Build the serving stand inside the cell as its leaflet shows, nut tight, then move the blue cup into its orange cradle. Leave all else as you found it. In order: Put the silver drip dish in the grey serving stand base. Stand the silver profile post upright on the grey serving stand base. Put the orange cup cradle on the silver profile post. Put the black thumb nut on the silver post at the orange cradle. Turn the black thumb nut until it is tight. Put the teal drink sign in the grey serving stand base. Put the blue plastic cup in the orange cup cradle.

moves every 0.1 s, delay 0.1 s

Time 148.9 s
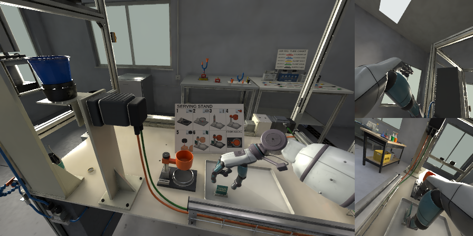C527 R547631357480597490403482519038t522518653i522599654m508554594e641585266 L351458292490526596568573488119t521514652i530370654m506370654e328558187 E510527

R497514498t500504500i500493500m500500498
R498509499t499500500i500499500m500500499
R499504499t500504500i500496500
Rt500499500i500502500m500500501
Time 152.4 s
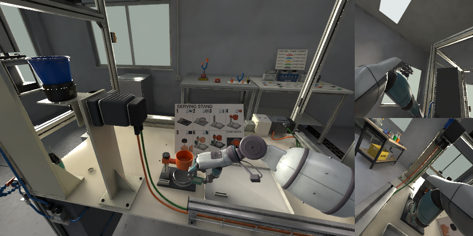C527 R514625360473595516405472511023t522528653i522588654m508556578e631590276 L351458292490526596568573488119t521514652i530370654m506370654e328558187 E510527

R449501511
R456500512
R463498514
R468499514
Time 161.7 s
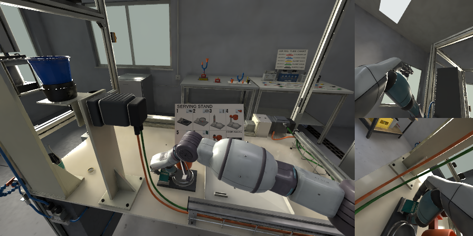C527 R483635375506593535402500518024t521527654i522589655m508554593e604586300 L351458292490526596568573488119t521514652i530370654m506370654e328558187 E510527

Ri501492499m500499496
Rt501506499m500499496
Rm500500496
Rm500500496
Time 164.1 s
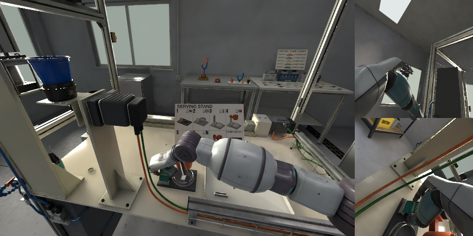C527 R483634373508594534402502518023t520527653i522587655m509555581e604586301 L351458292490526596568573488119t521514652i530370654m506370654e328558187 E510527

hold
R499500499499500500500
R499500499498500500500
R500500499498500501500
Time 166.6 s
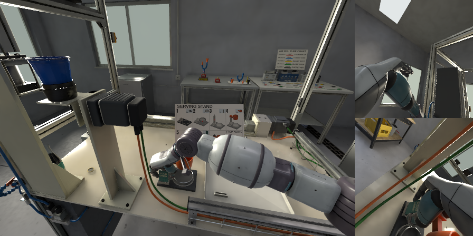C527 R482634371504598521402500518024t521527653i522587655m509556580e603585302 L351458292490526596568573488119t521514652i530370654m506370654e328558187 E510527

R500505499499500500500
R500504500
R500505500
R500506501
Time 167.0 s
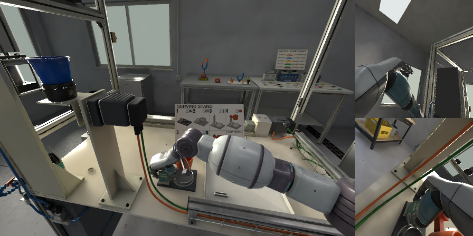C527 R482635370504598520402500518024t522527653i522587655m509556580e603586302 L351458292490526596568573488119t521514652i530370654m506370654e328558187 E510527

R500500500
hold
hold
R500501501
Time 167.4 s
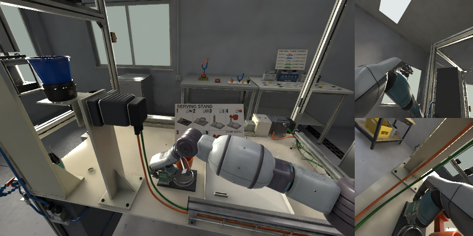C527 R482635370504598520402501518024t522527653i522587655m509556580e603586301 L351458292490526596568573488119t521514652i530370654m506370654e328558187 E510527

hold
hold
R501500501499500502500
R501499502497500505500
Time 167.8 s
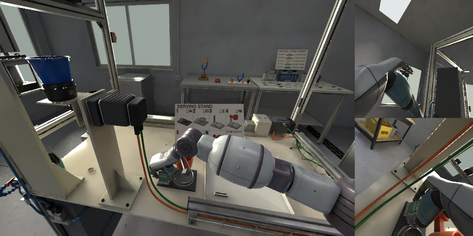C527 R482635370504598520402500518024t522527653i522587655m509556580e603586301 L351458292490526596568573488119t521514652i530370654m506370654e328558187 E510527

R502498503495500507500
R502498504494501507500
R502499503495501506500
R501500502
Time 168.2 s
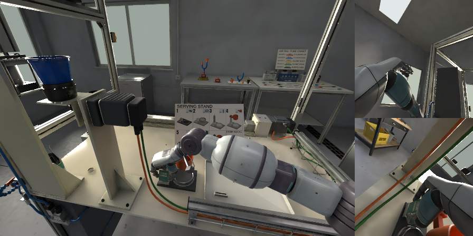C527 R483635371495599513402493519024t522527653i522587655m509556580e604589299 L351458292490526596568573488119t521514652i530370654m506370654e328558187 E510527

R500500501
R499501501
hold
R500501501t499506500
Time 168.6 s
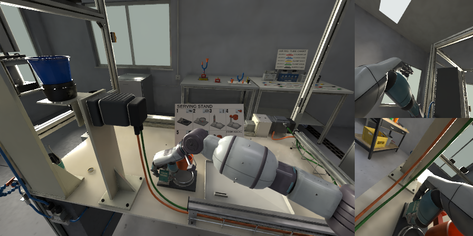C527 R483635371494599512402491519024t522527653i522587655m509556580e604589299 L351458292490526596568573488119t521514652i530370654m506370654e328558187 E510527

hold
R500500501
R500500501
R500501501
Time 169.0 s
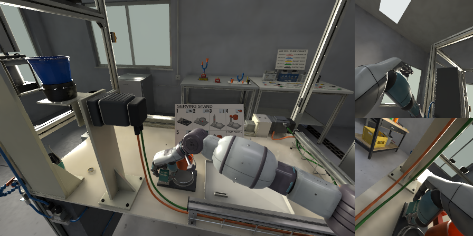C527 R483635372494599512402492519024t521527654i522587655m509556580e604589299 L351458292490526596568573488119t521514652i530370654m506370654e328558187 E510527

R501501501
R501501501
R501501500501500500500
R500502499502500500500
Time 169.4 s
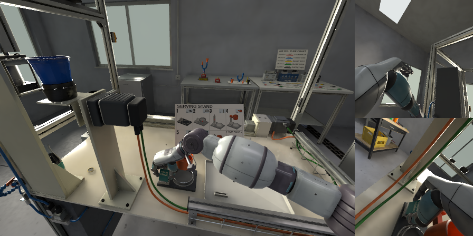C527 R483635372494599512402492519024t521527654i522587655m509556580e604589299 L351458292490526596568573488119t521514652i530370654m506370654e328558187 E510527

R500502498502500500500
hold
hold
hold
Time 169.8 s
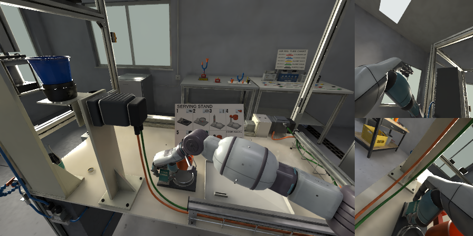C527 R483635372494599514402491519024t520527654i522587655m509556580e604590299 L351458292490526596568573488119t521514652i530370654m506370654e328558187 E510527

R501501500501500499500t502506499
hold
R501501500502501500500
R500500501502501500500
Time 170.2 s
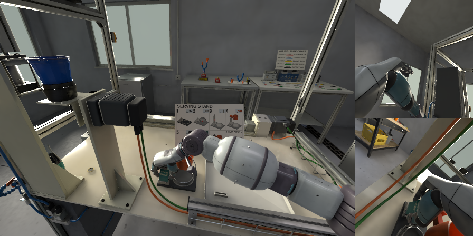C527 R483635372494599515402491520024t521527653i522588655m509556580e605589299 L351458292490526596568573488119t521514652i530370654m506370654e328558187 E510527

R500500501503500499500
hold
R500500500502500500500
R500500500503500500500
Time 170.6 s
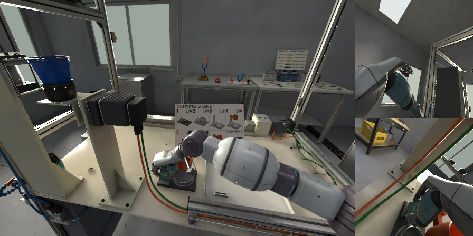C527 R483635372495598518402492519024t522527654i522587655m509556580e605589298 L351458292490526596568573488119t521514652i530370654m506370654e328558187 E510527

R500500499504500500500
R500501498504500499500
R500501498504500499500
R500501497505500499500
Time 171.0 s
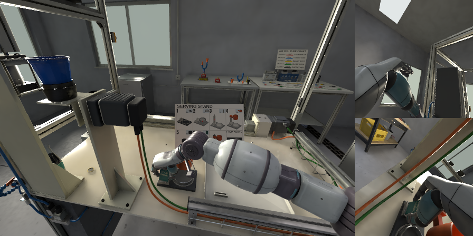C527 R483635372496597524402491519024t522527654i522587655m509556580e606590298 L351458292490526596568573488119t521514652i530370654m506370654e328558187 E510527

R500501497505500499500
R500501497504500499500
hold
R500501499501500500500e502497500
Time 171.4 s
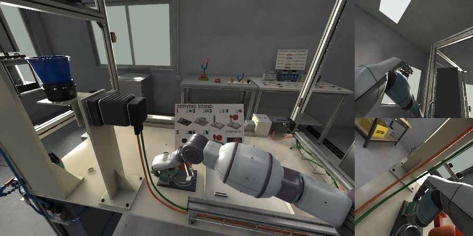C527 R483635371497596529402492518024t522527654i522587655m509556580e607590297 L351458292490526596568573488119t521514652i530370654m506370654e328558187 E510527

hold
hold
hold
R501500500500500499500
